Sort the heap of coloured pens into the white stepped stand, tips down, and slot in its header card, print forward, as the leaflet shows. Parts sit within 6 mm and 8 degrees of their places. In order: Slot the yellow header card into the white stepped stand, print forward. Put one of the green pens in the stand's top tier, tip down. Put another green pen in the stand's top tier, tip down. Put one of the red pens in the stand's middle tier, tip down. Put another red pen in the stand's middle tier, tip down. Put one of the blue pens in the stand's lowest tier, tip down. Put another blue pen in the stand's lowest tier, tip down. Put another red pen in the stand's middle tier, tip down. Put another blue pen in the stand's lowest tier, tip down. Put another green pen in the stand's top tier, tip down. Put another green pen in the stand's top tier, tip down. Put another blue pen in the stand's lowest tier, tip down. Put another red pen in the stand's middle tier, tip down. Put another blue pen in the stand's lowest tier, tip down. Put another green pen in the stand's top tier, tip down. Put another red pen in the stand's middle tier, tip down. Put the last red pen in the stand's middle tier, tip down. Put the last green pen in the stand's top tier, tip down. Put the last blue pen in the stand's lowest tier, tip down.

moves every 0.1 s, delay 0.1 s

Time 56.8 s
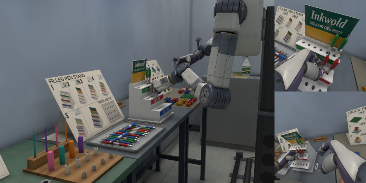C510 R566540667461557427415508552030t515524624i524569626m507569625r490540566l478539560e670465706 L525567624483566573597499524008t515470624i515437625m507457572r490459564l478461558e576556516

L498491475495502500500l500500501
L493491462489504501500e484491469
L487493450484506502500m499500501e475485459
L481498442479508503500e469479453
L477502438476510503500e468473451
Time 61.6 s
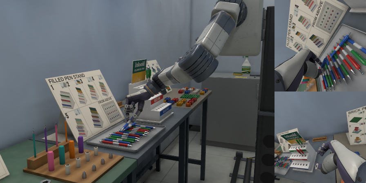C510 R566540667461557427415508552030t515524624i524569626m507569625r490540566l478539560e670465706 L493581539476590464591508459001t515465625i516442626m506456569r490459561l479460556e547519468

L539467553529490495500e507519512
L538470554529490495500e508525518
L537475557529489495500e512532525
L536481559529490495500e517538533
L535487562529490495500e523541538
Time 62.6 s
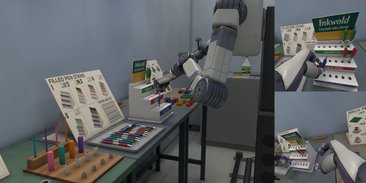C510 R566540667461557427415508552030t515524624i524569626m507569625r490540566l478539560e670465706 L530562601490585552599509504001t515465625i516442626m506456570r490459562l479460556e565548495

L525499555523493496500e534517539
L519503545518494497500e527511531
L511506530512496498500
L505505518507498499500
L501503508
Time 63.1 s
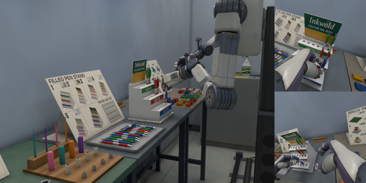C510 R566540667461557427415508552030t515524624i524569626m507569625r490540566l478539560e670465706 L539561624488565575599500516001t515465625i516442626m506456570r490459562l479460556e580556513

hold
hold
hold
L499503498500501501500
L498507497500502502500
L499509497499502502500
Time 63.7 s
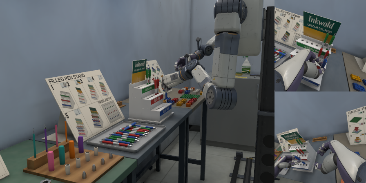C510 R566540667461557427415508552030t515524624i524569626m507569625r490540566l478539560e670465706 L539563625488564576599501515001t515465625i516442626m506456570r490459562l479460556e581556513

L500510499
L500512500
L500515500
L499520501498500499500
L499524502497500499500e498500502
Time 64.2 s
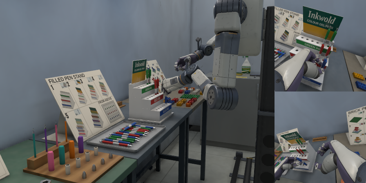C510 R566540667461557427415508552030t515524624i524569626m507569625r490540566l478539560e670465706 L539569624488565575599502514001t515465625i516442626m506456570r490459562l479460556e581556511

L499523502497500499500
L500519501t499498499
L500511500t500499500i500501500
L500506500t500501500i500499500
Lt500503500i499496500
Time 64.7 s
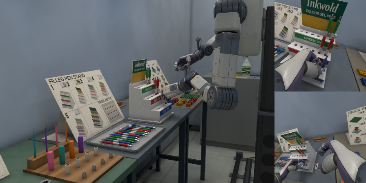C510 R566540667461557427415508552030t515524624i524569626m507569625r490540566l478539560e670465706 L539577625489567573599502514001t515465625i516442626m506456570r490460562l479460556e581556511

Lt500504500i499496500
L500500500
Li500498500m500500502r500500502l500500501
Ll500500502
L501498497m500500502
L501494493m500500502r500500502
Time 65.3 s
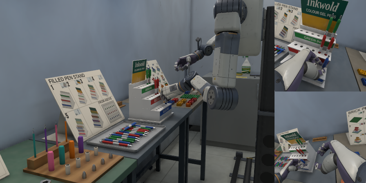C510 R566540667461557427415508552030t515524624i524569626m507569625r490540566l478539560e670465706 L539578625489567573599502514007t515469625i515438626m506456572r490460563l478460557e581556511

L500489484496501500500l500501501
L498483473491503501500r500500502e489495480
L494480461483505503500m500500501e479491475
L490478450474507505500l501500501e471488474
L484482445467509505500e465487478
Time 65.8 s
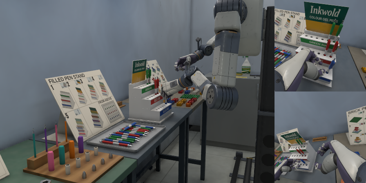C510 R566540667461557427415508551030t515524624i524569626m507569625r490540566l478539560e670465706 L538572615490575566599505510007t515469625i516437626m506456574r491460566l478461559e578554504

L477489445463511505500e460485483
L468500448460511505500e456484488
L458510453460511505500e456482492
L450520458460511505500e458481495
L444526461461511505500e461480497
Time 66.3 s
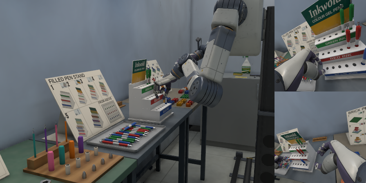C510 R566540667461557427415508552030t515524624i524569626m507569625r490540566l478539560e670465706 L526570587488598514598513487007t515469625i515437626m506456574r491460566l479461560e559546496

L444530462462510505500e466481500
L444531462463510505500
L451530466467509504500
L459527470473508503500
L471523476481506502500
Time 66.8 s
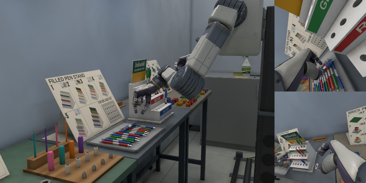C510 R566540667461557427415508552030t515524624i524569626m507569625r490540566l478539560e670465706 L499584567478587456593505464007t515469625i515437626m506456574r491460566l479461560e544538496

L483516483488503502500
L492509491
L497504497498501501500
hold
hold
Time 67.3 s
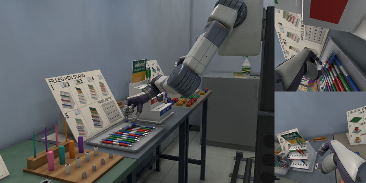C510 R566540667461557427415508552030t515524624i524569626m507569625r490540566l478539560e670465706 L490590559473576441591500458007t515469625i515437626m506456574r491460566l479461560e541536496

hold
L501506501
L502512502501501500500
L502515502
L501513501t500494500i500506500
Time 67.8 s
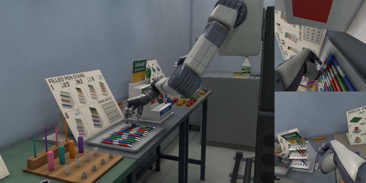C510 R566540667461557427415508552030t515524624i524569626m507569625r490540566l478539560e670465706 L490593559472577442590500457007t515469625i515437626m506456574r491460566l479461560e542537497

L500510500500500500500
L500507500t500494500i501507500
Li501507500
Lt501496498i501505498m500500499r500500499
Lt502495498i501506497m500500497r500500497l500500498
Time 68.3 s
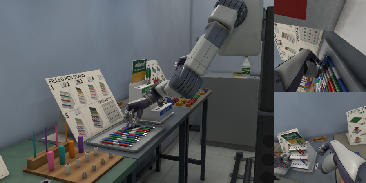C510 R566540667461557427415508552030t515524624i524569626m507569625r490540566l478539560e670465706 L490597559472577442590500457001t514465625i516442627m506456574r491460566l479461560e543538498

Lt502494498
Lt502495499m500500497r500500497l500500497
Lt501495499m500500497r499500497
hold
Lm500500498r500499498l500499498
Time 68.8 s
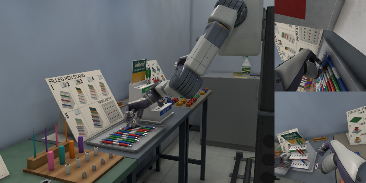C510 R566540667461557427415508552030t515524624i524569626m507569625r490540566l478539560e670465706 L490597559472577442590500457000t515465625i516443625m506456570r490460562l479461556e543538498

hold
L500498500
L501493501501500500500i500504499e496496498
L506483503505498499500t501496499r500500501l500500501
L513472507511496499500
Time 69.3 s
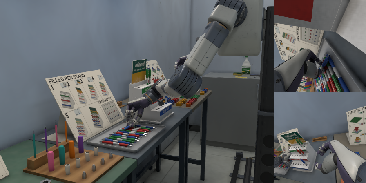C510 R566540667461557427415508552030t515524624i524569626m507569625r490540566l478539560e670465706 L491595560473577443590500457001t515465625i516443626m506456569r490459560l479460555e542538497

L523463513519493498500m500500501
L534457519527491497500
L542455525534488496500i501504499l501501500
L545458529537487495500e521509491
L544466535539487495500e525514499
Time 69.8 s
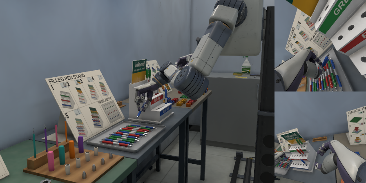C510 R566540667461557427415508552030t515524624i524569626m507569625r490540566l478539560e670465706 L506577569483596476596511473001t515465625i516442626m506456570r490459561l479460556e547538491

L541474541539487496500e530519506
L538482548540486496500e537524513
L535487552540486496500e541524519
L534491554539487496500e545523521
L533494554538488497500e547521524
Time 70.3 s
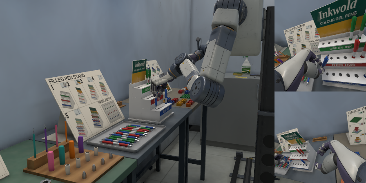C510 R566540667461557427415508552030t515524624i524569626m507569625r490540566l478539560e670465706 L525566594488592538599511504001t515465625i516442626m506456570r491459561l479460556e562547495

L528498550533489497500e544517524
L522501544527491498500e537513524
L515503534519494499500e526508520
L508505523511497499500
L503505512505499499500
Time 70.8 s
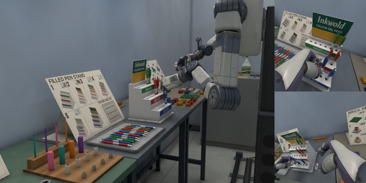C510 R566540667461557427415508552030t515524624i524569626m507569625r490540566l478539560e670465706 L536565616483566573597501522001t515465625i516442626m506456570r491459561l479460556e581555507

hold
hold
hold
L499502499500499499500
L497504498500498498500
L498507498
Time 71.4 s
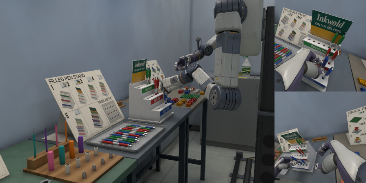C510 R566540667461557427415508552030t515524624i524569626m507569625r490540566l478539560e670465706 L537566618483564575597499523001t515465625i516442626m506456570r491459561l479460556e583555508

L499508499
L500512500
L499515500499500500500
L499520501497500499500e499500500
L499523502496500499500e498500503
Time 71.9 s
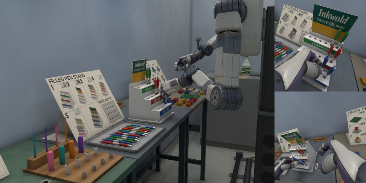C510 R566540667461557427415508552030t515524624i524569626m507569625r490540566l478539560e670465706 L536571618483565574597498524001t515465625i516442626m506456570r491459561l479460556e584555508

L500522502e499500502
L500519501t501497499i500503499e501500500
L500512500t500499500i500501500e501500499
L500506499t500501500i500499500
Lt500503500i500497500
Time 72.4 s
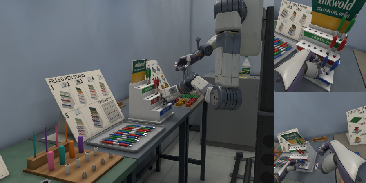C510 R566540667461557427415508552030t515524624i524569626m507569625r490540566l478539560e670465706 L536580618483567572597498524001t515465625i516442626m506456570r491459561l479460556e584555509

Lt500505500i500495500
Lt500504500
Lt500501500i499497500m500500502r500500502l500500501
Ll500500502
L501498498m500500502
